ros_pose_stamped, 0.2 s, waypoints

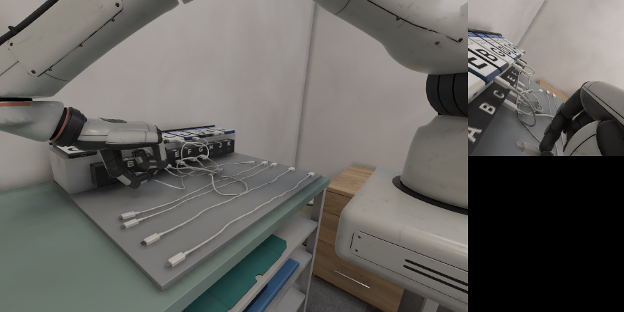R 582 229 53, 2 -42 -91, -9 -91 42, 0, tips 21 56 155, 28 72 157, 10 63 90, -14 61 80, -31 59 73. Base. Camera 123 486 254, 62 -74 -27, -76 -65 5
pose: {position: {x: 0.5819, y: 0.2288, z: 0.0529}, orientation: {x: 0.976, y: -0.039, z: 0.020, w: 0.214}}
gripper: {position: 0.0000}
thumb: {thumb_x: 0.0211, thumb_y: 0.0557, thumb_z: 0.1551}
index: {index_x: 0.0276, index_y: 0.0720, index_z: 0.1572}
middle: {middle_x: 0.0095, middle_y: 0.0634, middle_z: 0.0900}
ring: {ring_x: -0.0144, ring_y: 0.0605, ring_z: 0.0805}
little: {little_x: -0.0313, little_y: 0.0592, little_z: 0.0731}
base: {forward: 0.0000, left: 0.0000, turn_left: 0.000}

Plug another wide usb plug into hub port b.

pose: {position: {x: 0.5750, y: 0.2334, z: 0.0444}, orientation: {x: 0.988, y: 0.004, z: 0.015, w: 0.152}}
gripper: {position: 0.0006}
thumb: {thumb_x: 0.0246, thumb_y: 0.0612, thumb_z: 0.1526}
index: {index_x: 0.0283, index_y: 0.0660, index_z: 0.1533}
middle: {middle_x: 0.0091, middle_y: 0.0625, middle_z: 0.0955}
ring: {ring_x: -0.0144, ring_y: 0.0586, ring_z: 0.0850}
little: {little_x: -0.0304, little_y: 0.0572, little_z: 0.0772}
base: {forward: -0.0001, left: 0.0000, turn_left: 0.000}
